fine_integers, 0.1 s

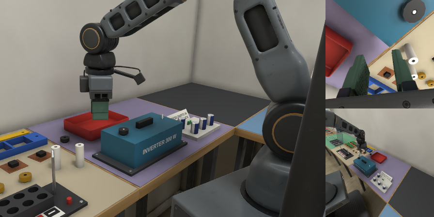R 454 229 118, 1 0 -100, -94 34 -1, 37. Base. Camera -208 537 378, 75 -58 -32, -59 -80 7
45391,22875,11849,-17942,25691,-108,3701,0,0,0

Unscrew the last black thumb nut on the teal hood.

40608,20595,11583,-13837,28164,-116,3701,1,0,1
